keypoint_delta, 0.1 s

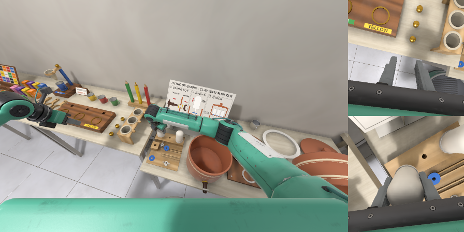R -87 643 447, 11 98 16, 82 0 -57, 49. L -480 436 349, 9 91 42, 98 0 -21, 35. Base. Head 0 48. Camera 769, 0 75 67, 100 0 0

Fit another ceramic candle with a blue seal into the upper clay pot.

R512496472493502485489501519 L500500500 B500500500
